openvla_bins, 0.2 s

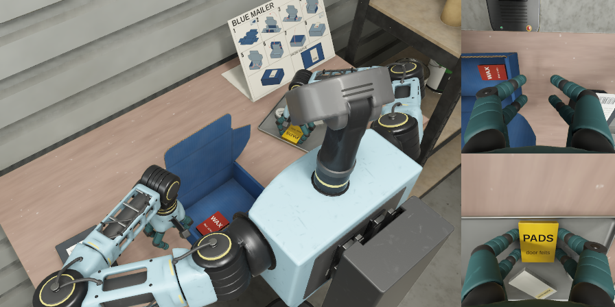R 214 -70 1570, 0 63 78, -84 -42 34, 54, tips 19 -34 131, 19 36 131, -19 35 131, -19 -35 131. L -153 204 1180, -1 63 78, -78 48 -39, 36, tips 19 26 131, 19 -26 131, -19 -26 131, -19 26 131. Base. Camera 1193, 0 -63 -78

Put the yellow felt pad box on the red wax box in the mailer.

128 126 126 128 128 128 83 128 131 128 128 124 127 128 124 127 128 132 127 128 128 128 128 128 128 81 128 128 128 128 128 128 128 128 128 128 128 128 128 128 128
